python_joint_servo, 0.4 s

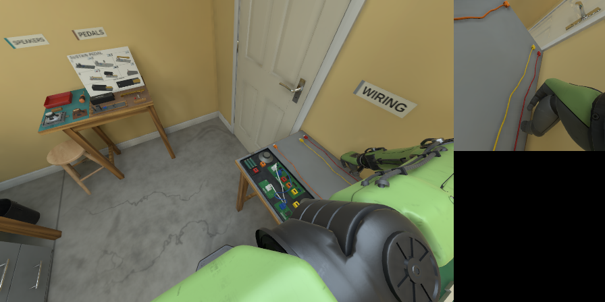R joints -63 83 57 6 84, 178 -770 43, -26 -34 -90, 94 -30 -16, 14, tips 15 27 124, 15 67 126, 7 44 74, -10 40 66. Torso joints 753. Base. Head -29 52. Camera 116 -37 700, 55 -30 -78, -48 -88 0
arm.servo_j([-1.100, 1.451, 0.992, 0.105, 1.472])
arm.gripper.move(0.014)
arm.move_thumb(0.015, 0.027, 0.124)
arm.move_index(0.015, 0.067, 0.126)
arm.move_middle(0.007, 0.044, 0.074)
arm.move_ring(-0.010, 0.040, 0.066)
torso.move(0.753)
base.move(0.000, 0.000, 0.000)
head.move(-0.500, 0.899)

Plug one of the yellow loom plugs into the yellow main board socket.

arm.servo_j([-0.998, 1.355, 1.180, -0.424, 1.337])
arm.gripper.move(0.013)
arm.move_thumb(0.015, 0.028, 0.125)
arm.move_index(0.015, 0.068, 0.126)
